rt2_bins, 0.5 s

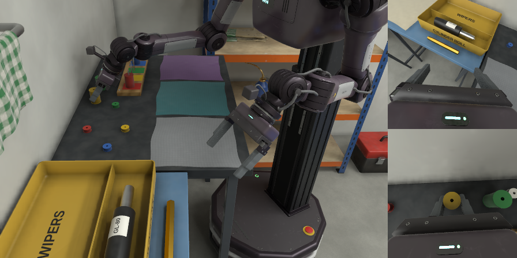R 616 -343 828, 53 -22 -82, -39 -92 0, 36. L 442 261 934, 71 0 -71, 0 -100 0, 110. Base. Camera 773 734 1422, -38 -72 -58, -89 46 1

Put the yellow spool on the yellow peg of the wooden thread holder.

0 127 129 151 128 128 128 179 128 128 128 128 128 128 0 128 128 128
